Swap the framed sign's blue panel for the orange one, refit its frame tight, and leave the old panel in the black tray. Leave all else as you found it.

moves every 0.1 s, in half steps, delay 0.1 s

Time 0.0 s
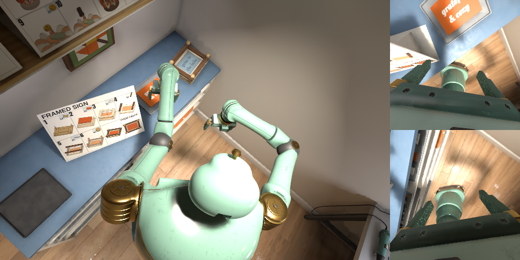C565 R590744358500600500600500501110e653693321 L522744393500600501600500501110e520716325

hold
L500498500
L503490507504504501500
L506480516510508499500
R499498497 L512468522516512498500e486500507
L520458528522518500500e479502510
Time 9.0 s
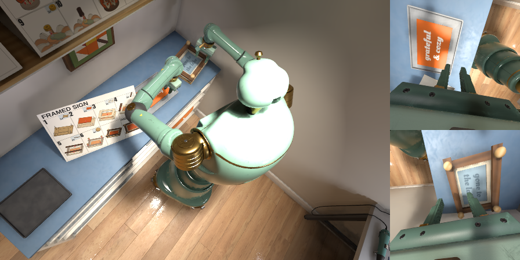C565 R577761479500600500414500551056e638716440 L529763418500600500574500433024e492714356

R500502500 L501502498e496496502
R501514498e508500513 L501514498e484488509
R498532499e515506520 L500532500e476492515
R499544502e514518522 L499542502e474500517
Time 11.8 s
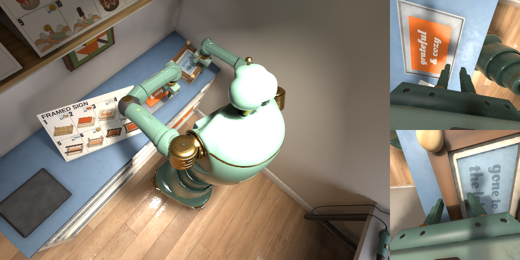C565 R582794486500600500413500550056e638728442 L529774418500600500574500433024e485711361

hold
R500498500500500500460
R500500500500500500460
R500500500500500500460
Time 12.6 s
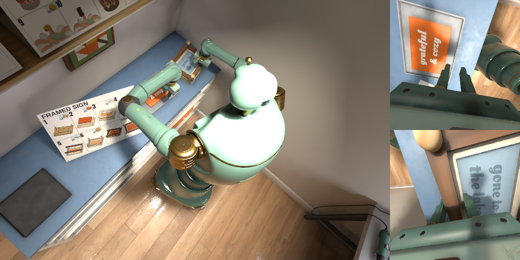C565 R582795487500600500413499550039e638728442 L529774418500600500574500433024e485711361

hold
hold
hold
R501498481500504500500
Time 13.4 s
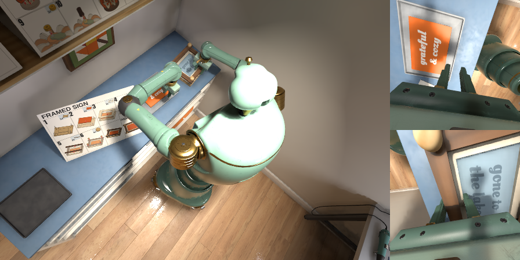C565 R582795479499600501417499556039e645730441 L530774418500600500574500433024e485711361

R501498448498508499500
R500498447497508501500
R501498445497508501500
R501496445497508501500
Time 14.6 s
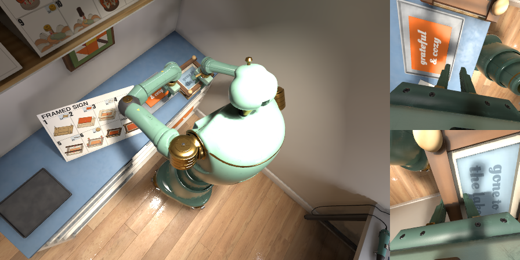C565 R582795454499600501426499567038e653732437 L530774418500600500574500433024e485711361

hold
hold
hold
hold
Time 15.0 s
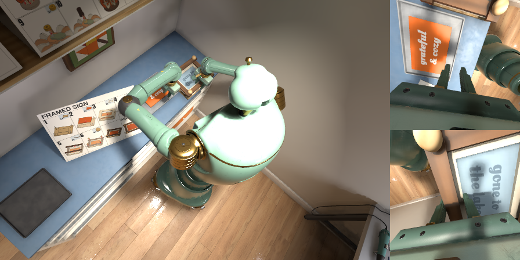C565 R582795454499600501426499567038e653732437 L530774418500600500574500433024e485711361

hold
R501496498498500499518
hold
hold
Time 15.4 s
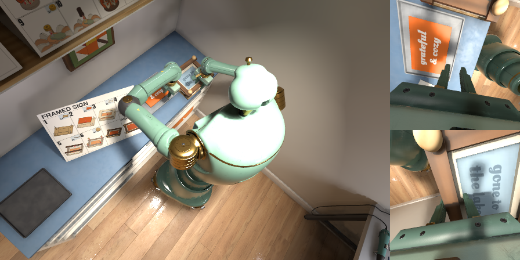C565 R582795454499600501426499567052e653732437 L529774418500600500574500433024e485711361

hold
R500490500
R500472500
R500458500
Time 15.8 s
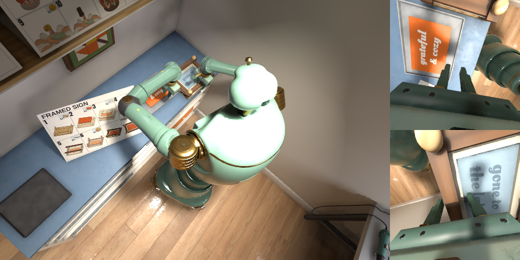C565 R582793454500600500426500567056e653731438 L529774418500600500574500433024e485711361

R501454498
R500454500 L500498500500502500500
R500456500498504499500 L503498499
R496460509500524500500 L508500503500520500503
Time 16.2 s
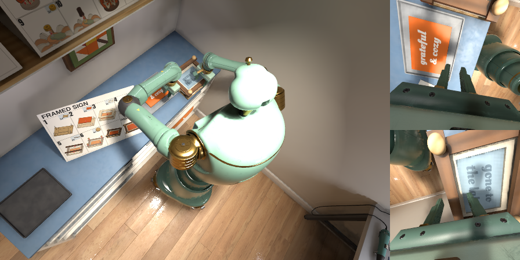C565 R582783454500600500426499567056e654726441 L530774418500600500573500432024e485711361

R494468523500554500500 L519502508500550500500
R494478534500580500497 L528502512500574500500
R491490542500596500500 L534500513502586501500
R490498544499604502500 L536502515503592499504
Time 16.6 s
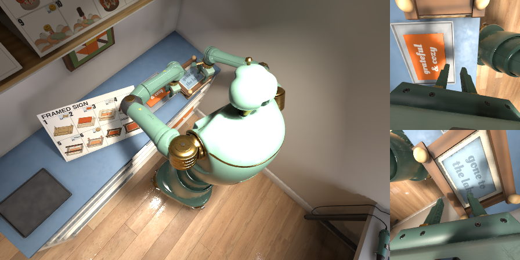C565 R581777460500600500464500593053e651722444 L534774420500600500539500408027e490714364

R490498544499604502500 L536502515500594500500
R489498545502604501500 L537502513500596500500
R489498545503606499500 L537502513503596499500
R490500544500604500497 L536502515503594499505
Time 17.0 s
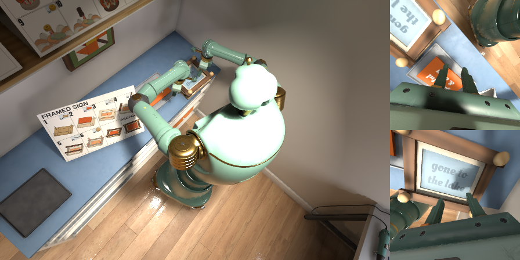C565 R579777470500600500542500591053e646720446 L542775423500600500469500405031e496717368

R488498543502604501500 L535502516502594501500
R490498544502604501500 L536502515500596500500
R490498544502604501500 L537502513500596500500
R490498544502604501500 L536502515503594499505
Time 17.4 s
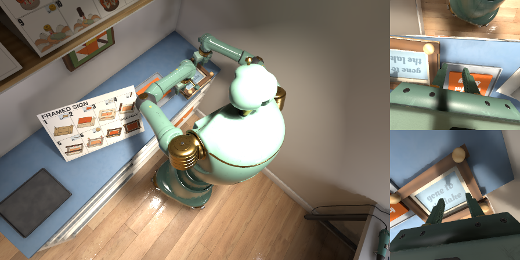C565 R576777480500600500594500533050e640718448 L550776427500600499414500450036e504719372

R490500544500606500500 L536502515503596499500
R490498544500604500497 L536502515502594501500
R490498544502604501500 L537502513500594500500
R491498542503600499500 L534500513501592498504
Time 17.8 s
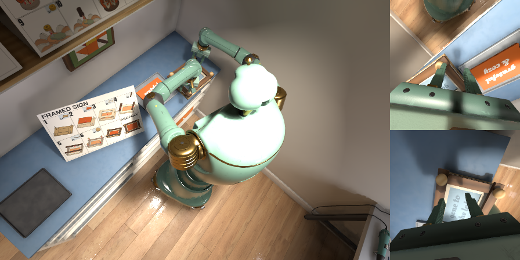C565 R574777489500600499593500464047e634716448 L557776430500600500401500511041e511720374

R490498539503594499500 L533500512503586499500
R490498532502580501500 L527502511503572499500
R493498524502560501500 L522502507500554500500
R497500515502536501500 L514500505500534500500
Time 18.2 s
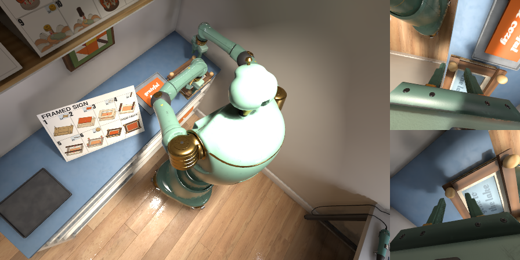C565 R572777498500600500542500409047e623713448 L564777433500600500430500572045e520721376

R498498506502514501500
hold
R498498499501500498500
hold
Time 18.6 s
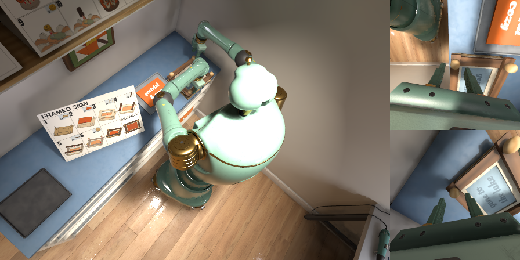C565 R571777499499600500532500405047e622712448 L566777433500600500438500578045e520721377

hold
hold
hold
R501518498 L502518501
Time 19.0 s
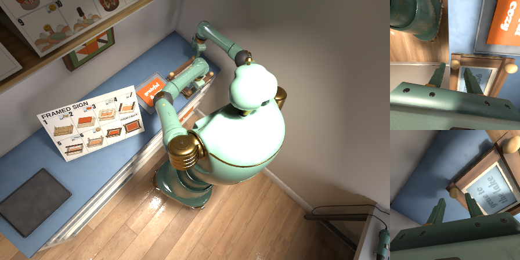C565 R571777499500600500532500405047e622712448 L566777433500600500438500578045e520721377

R500538500 L502538504502500501500
R500544500 L502546504
R500540500 L501542503
R500524500 L502526501
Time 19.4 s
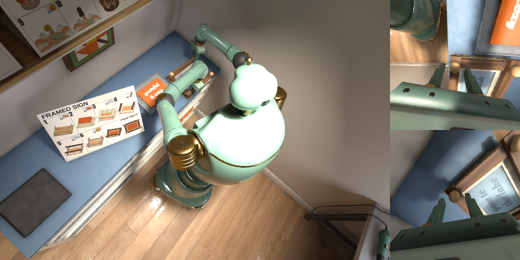C565 R571785500500600500532500405047e618715446 L566785434500600500438500578045e524725375

hold
L501500498
R503498499500500500460 L501500498500500500460
R501498498500500500460 L501498498500500500460
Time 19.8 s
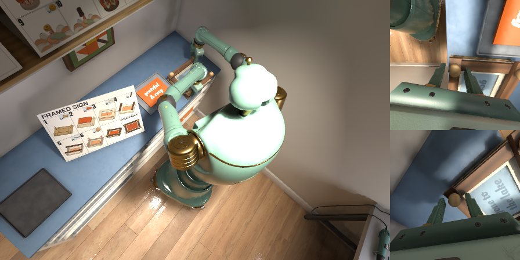C565 R571787500500600500532500405047e617715446 L566787434500600500438500578045e524725375

R500500500500500500473 L501498498500500500463
hold
R498498499500492500500 L500498500500494500500
R498498499499454502500 L500498500500454500500
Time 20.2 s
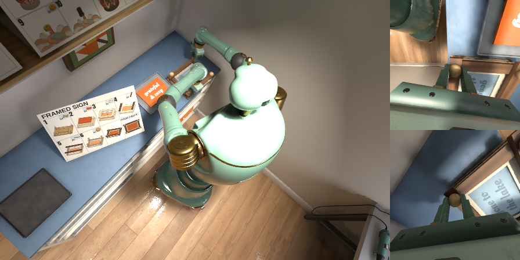C565 R571787500500600500532500405027e617715446 L566787434500600500438500578027e524725375

R501498498499412502500 L500498500500412500500
R501498498500392500500 L500498500500394500500
R501498498500390500500 L501498498500390500500
R500498500500390500500 L501498498500390500500
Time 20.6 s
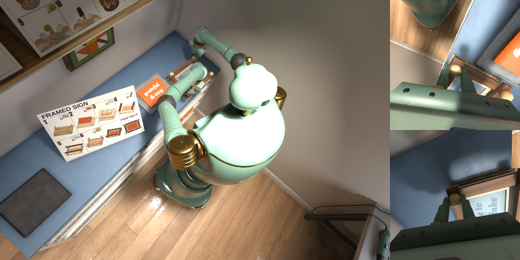C565 R571787500500600500583500445027e617716445 L566787434500600500403500525026e524726375

R500498500500390500500 L501498498500390500500
R500498500500392500500 L499498497500390500500
R500498500500390500500 L501498498500390500500
R500498500500390500500 L501498498498390499500
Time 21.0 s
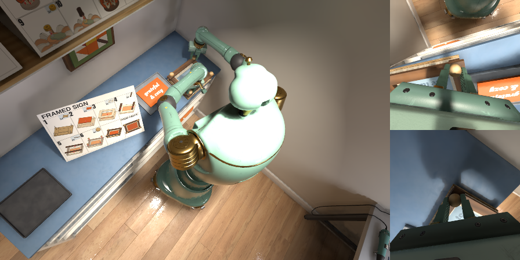C565 R571787500500600500597500525027e617716445 L566787434500600501417500444026e525726375

R501498498500392500500 L501498498498392499500
R499498497500390500500e499494502 L501498498500390500500
R499498497500392500500 L501498498500392500500
R499498497500390500500 L500498500500390500500
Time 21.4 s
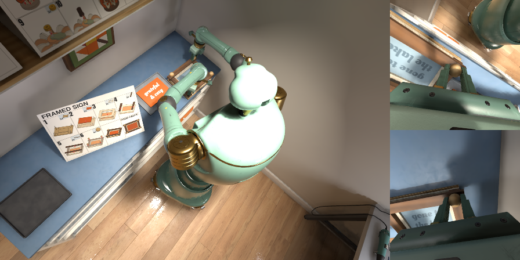C565 R571787500500600500547500588027e617716445 L566787434500600500486500401026e525727374

R499498497500390500500 L500498500500390500500
R499498497500390500500 L500498500500390500500
R498498496500390500500 L499498502501390498500
R498498496500390500500 L499498502501392498500
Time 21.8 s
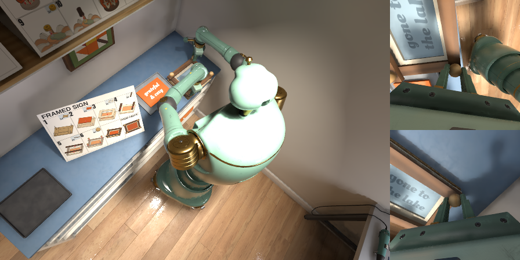C565 R572787500499600500475500597027e617716445 L566787434499600500556501417026e525727374

R499498494498390499500 L499498502500390500500
R499498494498390499500 L501498503500390500500
R499498494500390500500 L499498504501390498500
R498500496499390502500e505498503 L499498502501390498500
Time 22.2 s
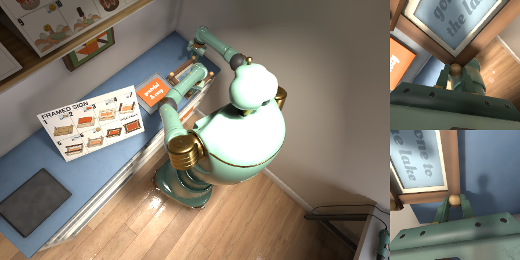C565 R572787500500600500412500547027e616716445 L566787434499600500599501486026e526728373

R498500496497390501500 L498498503501390498500
R498500496498390499500 L498498503501390498500
R498500496500398500520 L499498502501396498520e499500502
R499500494500436500500 L499498502500436500500
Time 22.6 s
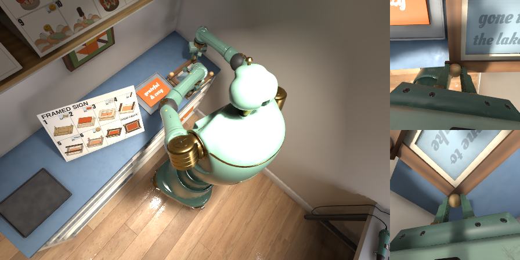C565 R571787500500600500410500457026e617716445 L566787434500600500570500571028e527729373

R499498497498478499500 L500500500500478500500
hold
R501498498500508500500 L498498499501508498500
R501500498500546500500 L498498499501548498500
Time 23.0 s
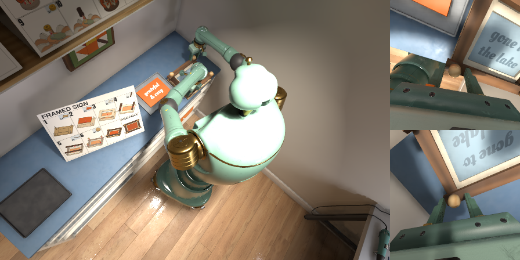C565 R571787500500600500419500441046e617716445 L566787434500600500556500583046e527729373

R501500498500588500500 L500500500502588501500
R500498500500606500500 L500500500502606501500
R500498500500610500500 L501498498500610500500
R500498500501610498500 L501498498500610500500
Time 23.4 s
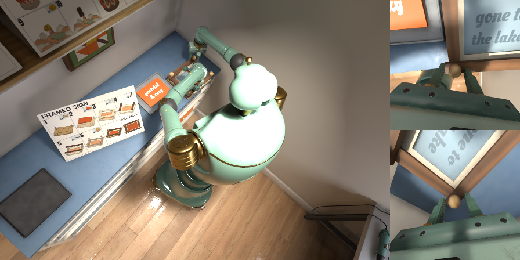C565 R571787500500600500400500492046e616716445 L566787434500600501591500541046e526729373

R501500498501610498500e503496502 L500498500502610501500
R501500498500608500500 L500500500502608501500
R501498498500608500500 L501500498500608500500
R501498498500608500500 L501498498500608500500
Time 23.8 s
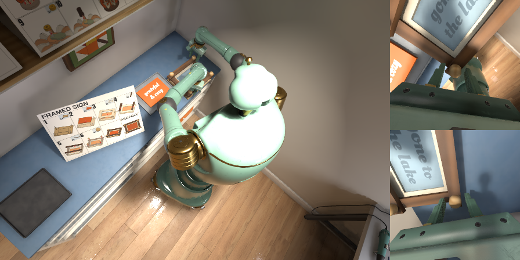C565 R571787500500600500428500569046e617716445 L566787434500600501591500460046e526728374

R500498500500610500500 L500498500502610501500
R500498500500610500500 L500498500502610501500
R499498497501610498500 L501498498500610500500
R501500498500608500500 L501500498500608500500
